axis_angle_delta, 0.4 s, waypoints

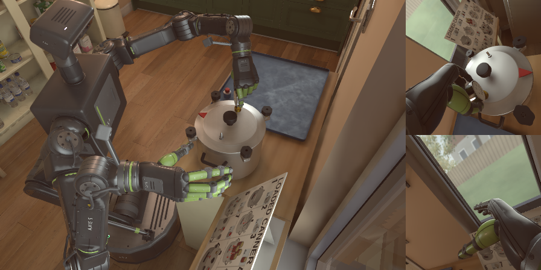R 476 -342 412, 69 68 -25, 72 -66 20, 96, tips 15 -12 123, 21 106 124, 4 106 125, -13 107 122, -28 104 102. L 542 38 233, 0 0 -100, -24 97 0, 31, tips 15 -15 124, 15 -77 125, 6 -45 62, -10 -43 56, -22 -42 51. Base. Camera 525 -684 898, -10 64 -77, 99 10 -4

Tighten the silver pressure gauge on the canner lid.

right position: 0.0 0.0 0.0; index: 0.0 0.0 0.0; middle: 0.0 0.0 0.0; ring: 0.0 0.0 0.0
left position: 0.0 -0.1 0.1; rotation: 0.52 -0.46 0.72 0.7; gripper: 3.8; thumb: 0.0 0.5 0.0; index: 0.0 -0.5 0.0; middle: 0.0 0.1 0.1; ring: 0.0 0.0 0.0; little: 0.0 0.0 0.0
base: 0.0 0.0 0.0
